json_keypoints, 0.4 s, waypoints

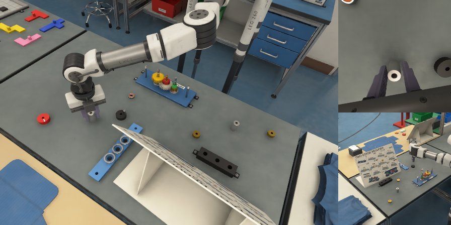R 852 -157 25, 0 -1 -100, -85 52 0, 29. Base. Camera 1132 273 662, -56 -26 -79, -52 85 9
{"arm": {"points": [852.1, -155.6, 145.4, 872.5, -169.8, 25.5, 831.1, -144.4, 25.3]}, "base": [0.0, 0.0, 0.000]}

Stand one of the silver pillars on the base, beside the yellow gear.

{"arm": {"points": [850.5, -155.9, 151.3, 858.6, -162.6, 31.4, 841.5, -152.1, 31.3]}, "base": [0.1, 0.0, 0.000]}
